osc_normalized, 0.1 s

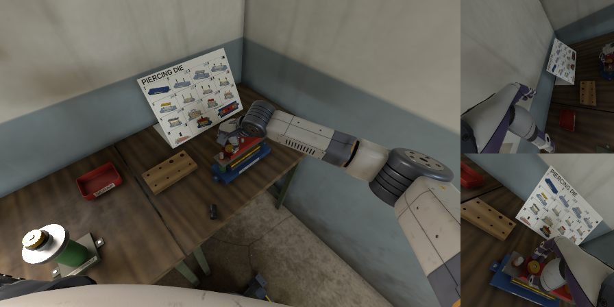R 582 86 992, 2 1 -100, 70 71 2, 32, tips 15 23 125, 24 70 126, 6 70 125, -10 40 60, -22 41 54. L 358 514 1380, 0 0 -100, -100 0 0, 96, tips 15 12 123, 21 -106 124, 4 -106 125, -13 -107 122, -28 -104 102. Base. Head 9 51. Camera 126 11 1518, 63 10 -77, 15 -99 0

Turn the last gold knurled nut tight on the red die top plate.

[0.005, 0.002, -0.003, -0.004, -0.002, 0.229, 0.33, 0.000, 0.000, 0.000, 0.000, 0.000, 0.000, 0.000, 0.000, 0.000, 0.001, -0.006, 0.001, 0.008, -0.009, 0.011, 0.000, 0.000, 0.000, 0.000, 0.000, 0.000, -1.00, 0.000, 0.000, 0.000, 0.000, 0.000, 0.000, 0.000, 0.000, 0.000, 0.000, 0.000, 0.000, 0.000, 0.000, 0.000, 0.000, 0.000, 0.000, 0.000, 0.000]
